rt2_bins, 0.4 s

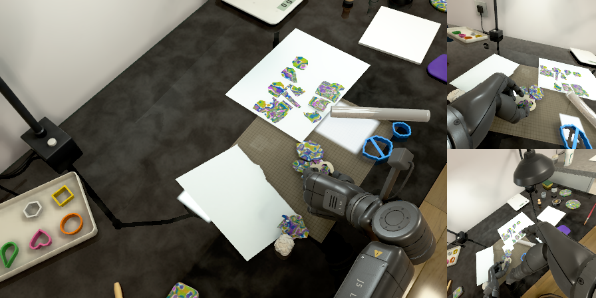R 480 -57 314, 16 76 -63, 88 -40 -25, 96, tips 15 -12 123, 21 106 124, 4 106 125, -13 107 122, -28 104 102. L 518 132 30, 55 -43 -71, -62 -79 0, 14, tips 15 -26 124, 15 -67 125, 6 -44 74, -10 -40 66, -21 -39 60. Camera 253 416 713, 51 -17 -85, -43 -90 -8

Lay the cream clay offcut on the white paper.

0 128 128 128 128 128 128 0 128 128 128 128 128 128 128 128 128 128 128 128 128 128 128 128 128 121 128 128 128 217 128 128 128 128 128 128 128 128 128 128 128 128 128 128 128
